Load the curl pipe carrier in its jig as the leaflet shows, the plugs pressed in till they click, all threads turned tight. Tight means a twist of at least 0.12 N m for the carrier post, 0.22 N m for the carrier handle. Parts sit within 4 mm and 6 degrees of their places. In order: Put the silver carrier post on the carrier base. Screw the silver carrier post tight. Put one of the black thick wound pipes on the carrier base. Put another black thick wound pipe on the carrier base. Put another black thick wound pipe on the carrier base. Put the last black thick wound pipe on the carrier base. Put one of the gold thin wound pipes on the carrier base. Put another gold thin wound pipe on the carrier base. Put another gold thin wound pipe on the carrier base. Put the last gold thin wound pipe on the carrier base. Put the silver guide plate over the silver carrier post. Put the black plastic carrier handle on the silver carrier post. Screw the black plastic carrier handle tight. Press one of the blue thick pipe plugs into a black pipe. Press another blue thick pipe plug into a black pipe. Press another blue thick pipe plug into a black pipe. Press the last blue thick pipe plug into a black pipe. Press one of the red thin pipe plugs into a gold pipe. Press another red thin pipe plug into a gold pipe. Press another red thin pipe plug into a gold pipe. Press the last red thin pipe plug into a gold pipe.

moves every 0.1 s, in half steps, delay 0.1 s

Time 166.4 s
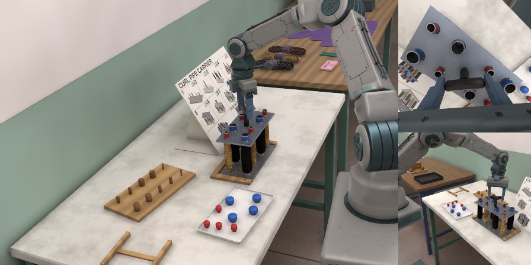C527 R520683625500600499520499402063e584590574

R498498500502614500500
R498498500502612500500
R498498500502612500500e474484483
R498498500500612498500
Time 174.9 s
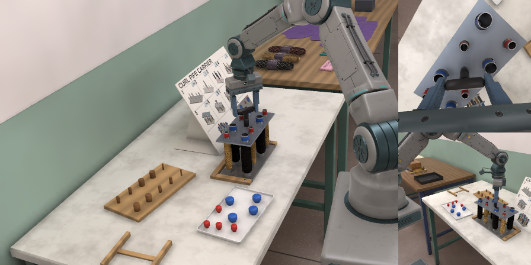C527 R520683625500600500400500491063e571583565

R498500498500612500500e474494485
R498500498500612500500
R498500498500612500500
R498500498500612500500
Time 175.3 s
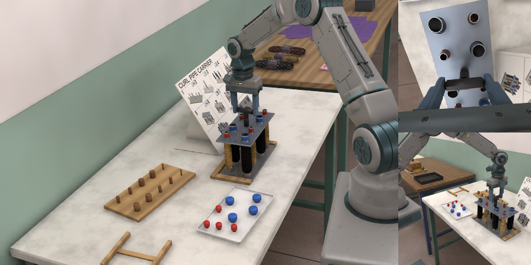C527 R520683625500600501426500568063e565581561

R496500498500612500500
R496500498500612500500e475498487
R496500498500612502500
R496500498500612502500
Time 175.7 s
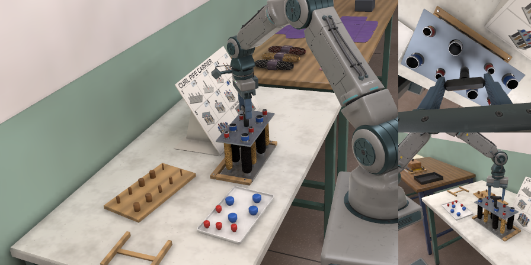C527 R521683625501600500491500600063e560581559

R496500498500612500500
R496500498498612502500
R496500498500602502500
R496500498500560500500
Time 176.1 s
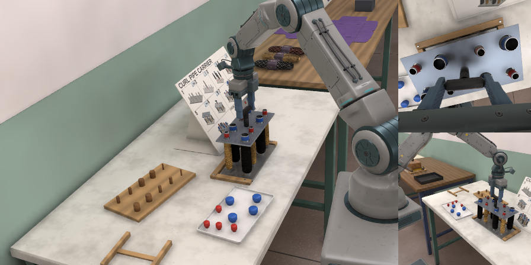C527 R521683625501600500573499568063e552581555

R496500498500520502500
hold
hold
R500500500500500500500
hold
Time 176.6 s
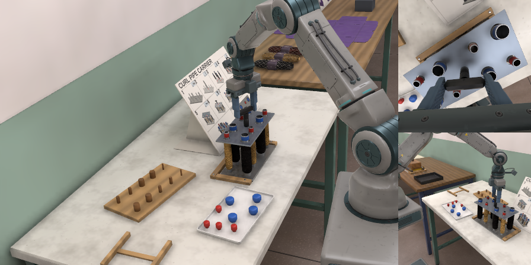C527 R521683625501600500579499561063e551581554

hold
hold
R498500498500498500512
hold
hold
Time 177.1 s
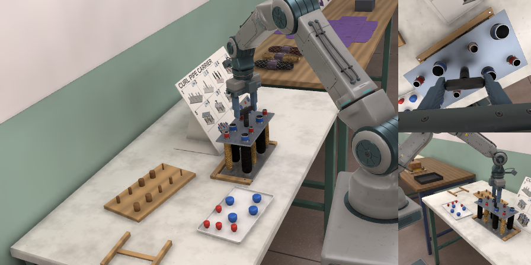C527 R520683625501600500579499561075e551581554

R502500500
R502500500500494500500
R500500500500454502500
R498500500500408502500
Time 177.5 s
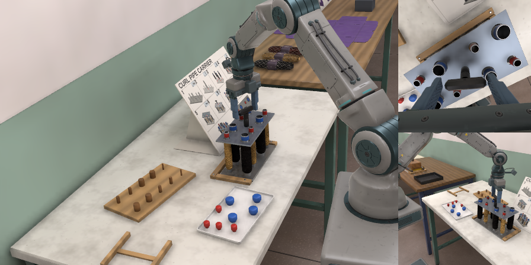C527 R520683625501600500575499566075e552581555

R500500500500386500500
R498498500500380500500
R500498500500380500500e534500518
R502500500500380500500
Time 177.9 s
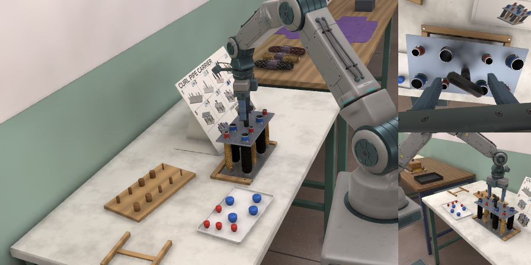C527 R520683625500600500513500599075e556581557

R502500500500380500500
R500500500500380500500
R500500500500380500500e534504520
R500500500500380500500
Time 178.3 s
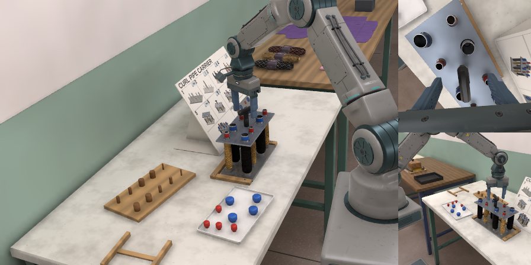C527 R520683625500600500423500564075e565581562

R500500500500380500500
R500500500500380500500
R500500500500380500500e536510520
R502500500500380500500
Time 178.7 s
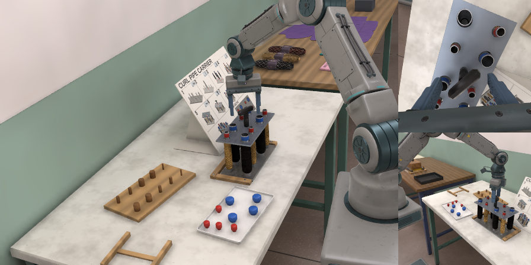C527 R520683625500600500402500479075e572583566

R502500500500380500500
R500500500500380500500
R500500500500380500500e532518522
R500500500500380500500
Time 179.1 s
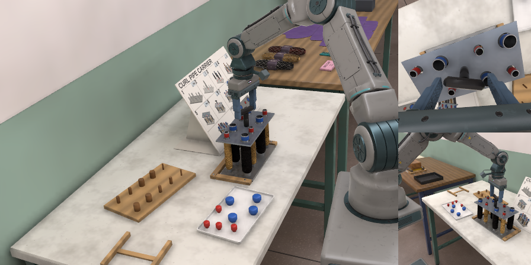C527 R520683625500600500445500416075e577585569

R502500500500380500500
R500500500500380500500e530522522
R500500500500380500500
R502500500500380500500
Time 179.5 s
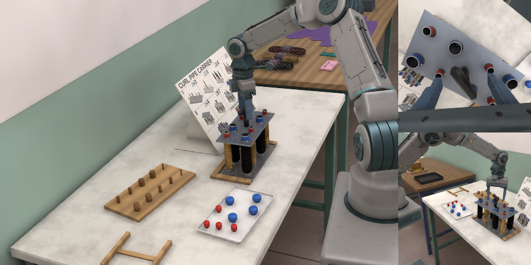C527 R520683625500600500542500409075e585590574

R500500500500380500500e526526519
R500500500500380500500
R500500500500380500500
R500500500500380500500e524530519
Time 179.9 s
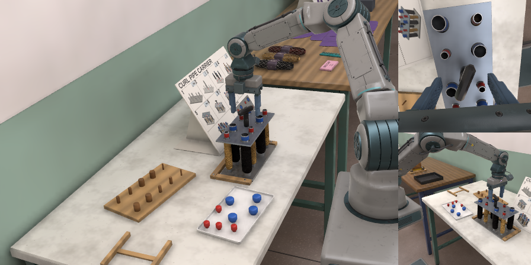C527 R520683625500600499597500476075e590596578

R500500500500380500500
R502500500500384500500
R500500500500424500500
R500500500500470500500
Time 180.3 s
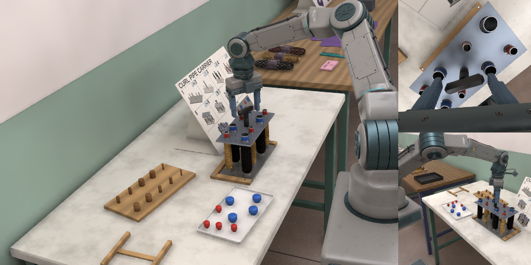C527 R520682625500600500582500557075e594601581

hold
R500500500
R500500498500502500484
hold
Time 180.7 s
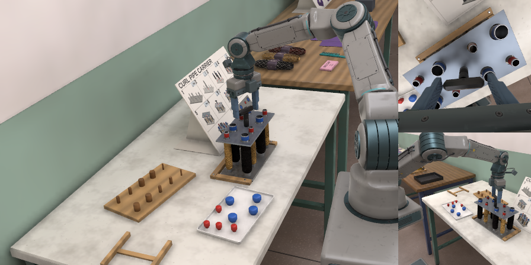C527 R520683625500600500579500561074e594601581

hold
hold
R500500500500506500494
R500500500500542500500e496494498
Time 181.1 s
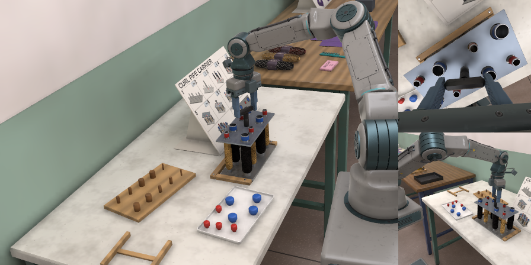C527 R520683625500600500580500560063e594601581

R500500500500584500500
R500500500500606500500
R500500500500612500500e482476484
R500500500500614500500
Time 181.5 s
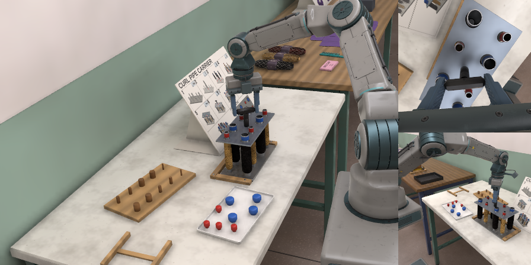C527 R520683625500600499600500503063e591598579

R500500500500612500500
R500500500500612500500
R500500500500612500500e480478484
R500500500500612500500
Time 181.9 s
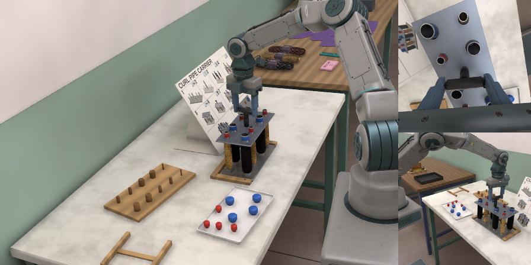C527 R520683625500600499561500421063e585591575

R500500500500612500500
R498500500500612500500
R498500500500612500500e476482483
R498500500500612500500
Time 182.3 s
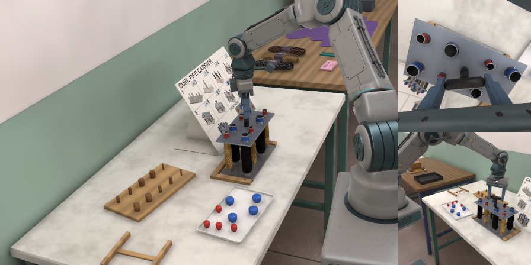C527 R520683625499600500493500400063e581588572

R500500500500612500500
R498500500500612500500
R498500500500612500500e474488483
R498500498500612500500
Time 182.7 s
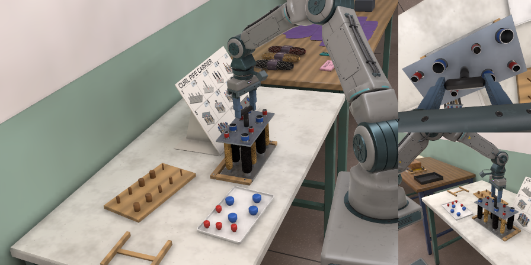C527 R520683625500600500421500438063e575584568

R498500498500612500500
R498500498500612500500
R498500498500612500500e474494485
R498500498500612500500
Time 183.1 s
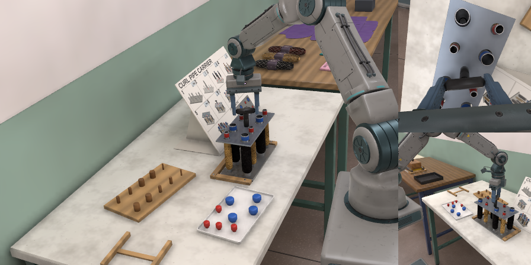C527 R520683625500600501404500527063e567582563

R498500498500612500500
R498500498500612500500
R496500498500612500500
R496500498500612500500e475500487
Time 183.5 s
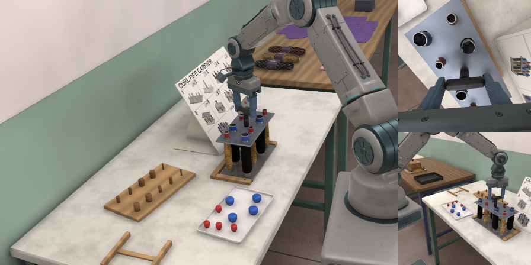C527 R521683625501600501447500585063e562581560

R496500498500610502500
R496500498500594502500
R496500498500576502500
R496500498500554502500
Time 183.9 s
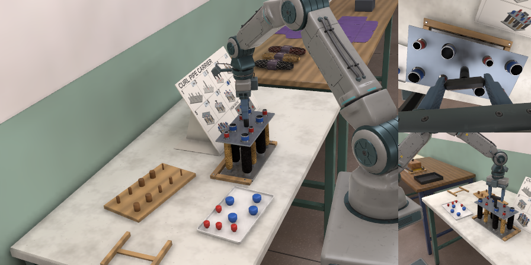C527 R521683625501600500518500598063e557581557

R496500498500538502500
R496500498500522502500
hold
hold
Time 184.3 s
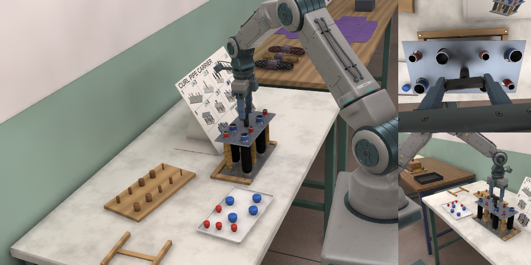C527 R521683625501600500540499592063e555581556

R500500500500500500500
hold
hold
hold
R498500498500500500512
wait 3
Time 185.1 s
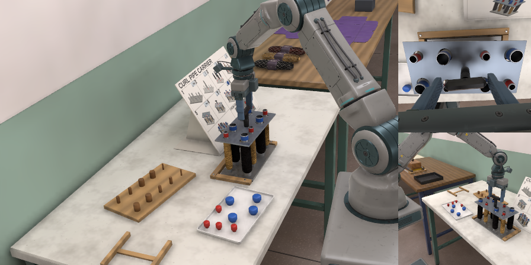C527 R520683625501600500540499592075e555581556

hold
R500488500500498500500
R498470500500496500500
R499448490500484498500
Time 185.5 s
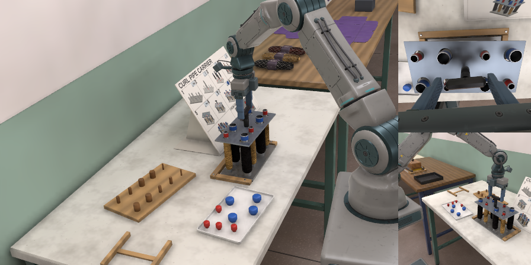C527 R520680625501600500538500592075e555580555

R501430476498472496468
R502442446499464494500
R502474416501460492500
R500514393501462494500
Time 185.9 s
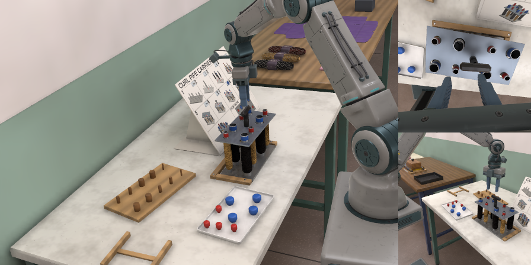C527 R521669617504600500518499598043e558574549

R499544385499468494500
R501562385499472494500
R501570385500472496500e500484466
R501576389500472496500e493492475
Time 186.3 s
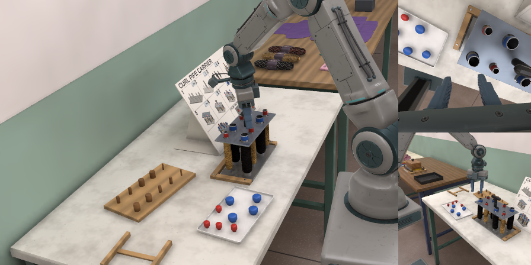C527 R521681589508600503491498600043e559566535

R502580396499472494500e478502483
R501590407499470494500e462512494
R501596420498470496500e451524504
R501592442498472496500e444534512
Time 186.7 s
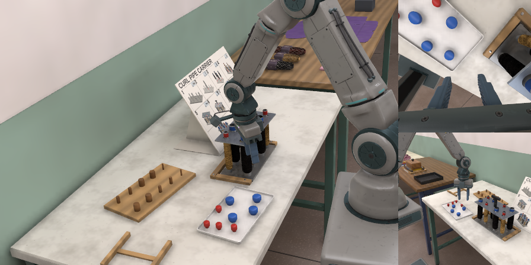C527 R521700569511599504470499595043e551568533

R500582464500474496500e446538516
R500562482500480498500
R501540494500488498500
R502520500
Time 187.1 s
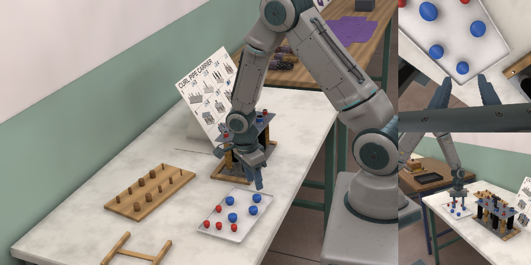C527 R522714564513599506456500590043e542575536

R500508500500498500500
R500500500
hold
hold
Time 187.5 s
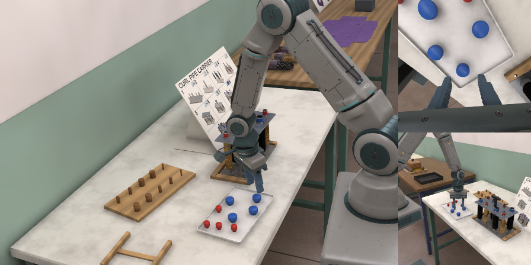C527 R522715564513599506455500589043e541576537

R500508498
R502520496
R502532496
R504538498
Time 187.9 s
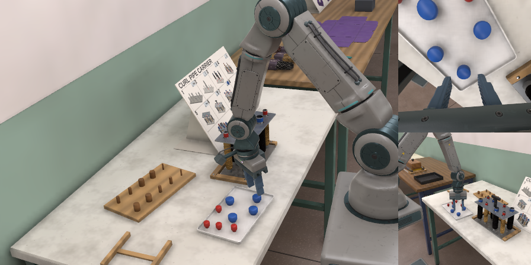C527 R522719563513599506455500589043e538578538

R502534500
R500522500
R500512500
R500506500
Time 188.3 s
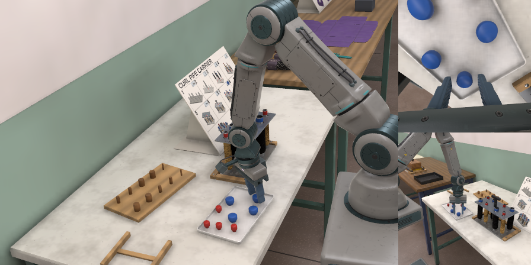C527 R522724563513599506455500589043e535582539

hold
hold
R500500500500500500460
R500500500500500500460
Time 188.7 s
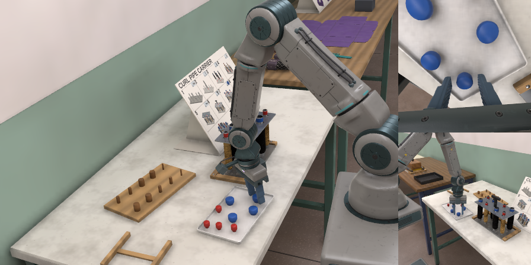C527 R522724563513599506455500589026e535582539

R500500500500500500490
R500500500500500500490
R500500500500500500490
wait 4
R500482500
R500460500
R499426506
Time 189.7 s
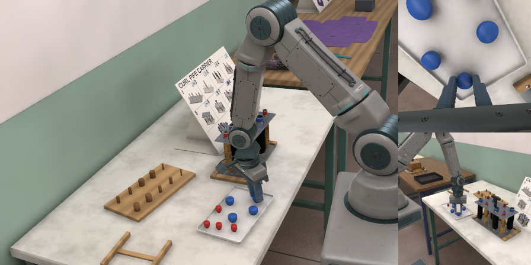C527 R522722563513599507455500589025e537579538

R498396516e573436476
R494380534e583438477
R490382555500498500500
R481396580500492500500
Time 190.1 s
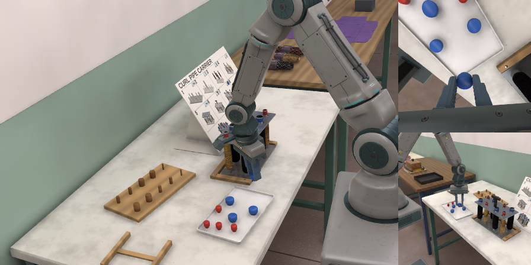C527 R521700568512599507455500589025e553567533

R476412600500486498500
R473434616498484498500
R471452626500486500500
R471464628500488500500
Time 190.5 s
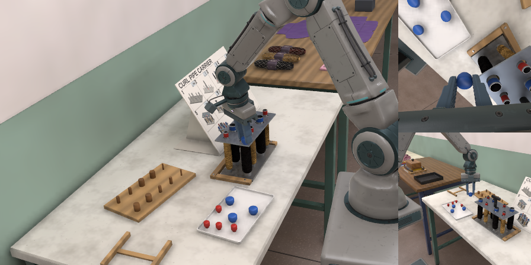C527 R516682590512599507446501584025e556569539

R474474624500488500500e490546567
R476492606502486500500
R482506585502488502500
R488516551502492502500
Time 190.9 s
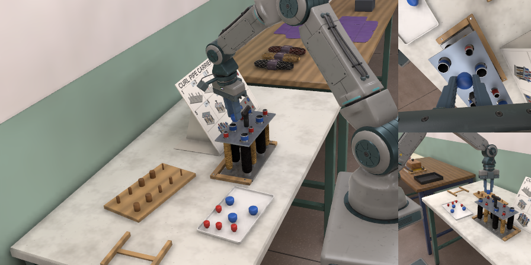C527 R510678615512599508438501579025e553579552

R493520523
R497514506
hold
hold
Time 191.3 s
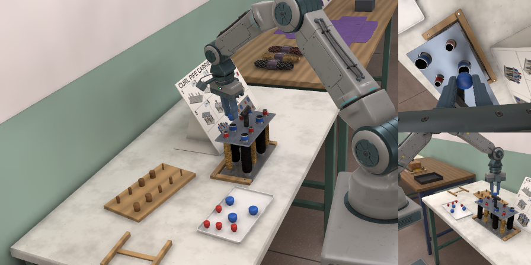C527 R509682620511599509437500577025e552581555

R500500500
R500502500
R502512500
R504524502
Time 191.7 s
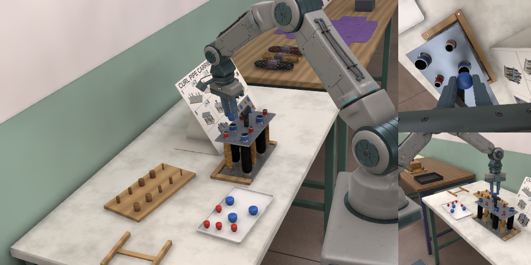C527 R509682620511599509437500577025e552582555

R504528502
R502526500
R500524500
R500530498
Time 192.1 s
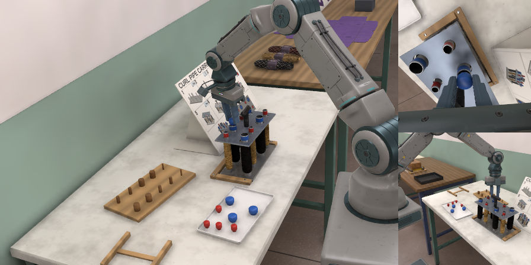C527 R510686620511599510437499577025e551583556

R500536498
R500542500
hold
R502536500
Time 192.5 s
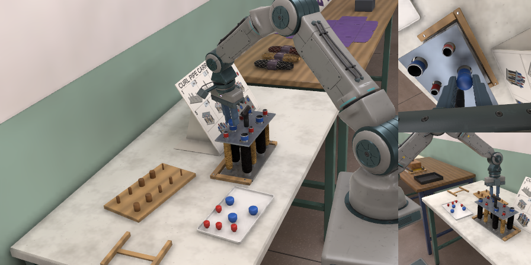C527 R509687620510599510437498577025e550584556

hold
hold
R504524500
R504514500
R504498500
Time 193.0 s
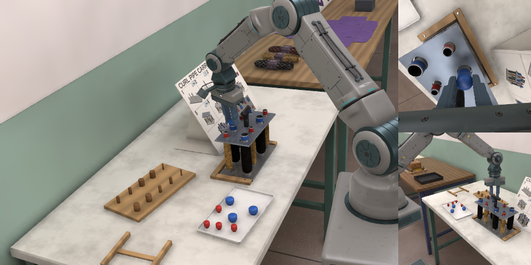C527 R509687620510599510437499577025e550584556

R502482500
R502470502
R502470500
R500484500
